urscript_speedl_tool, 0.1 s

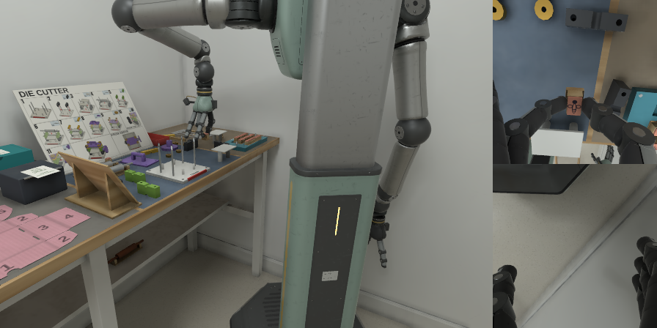R 544 773 1083, 5 100 1, -22 0 98, 126, tips 0 -75 145, 23 74 147, 0 74 147, -23 74 147. L -158 299 1195, -1 100 0, 48 1 88, 13, tips 0 15 145, 23 -91 139, 0 -15 147, -23 -90 139. Base. Camera 1207, 1 34 94, 100 -2 0

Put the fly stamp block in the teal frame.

speedl(in_tool([0.000, 0.000, 0.000, 0.00, 0.00, 0.00]), a=5) # right
rq_move(0) # right
set_thumb([0.000, 0.000, 0.000]) # right
set_index([0.000, 0.000, 0.000]) # right
set_middle([0.000, 0.000, 0.000]) # right
set_ring([0.000, 0.000, 0.000]) # right
speedl(in_tool([-0.058, 0.172, 0.000, 0.01, 0.01, -1.77]), a=5) # left
rq_move(255) # left
set_thumb([0.000, 0.000, 0.000]) # left
set_index([0.000, 0.000, 0.000]) # left
set_middle([0.000, 0.000, 0.000]) # left
set_ring([0.000, 0.000, 0.000]) # left
set_base([0.000, 0.000, 0.00])
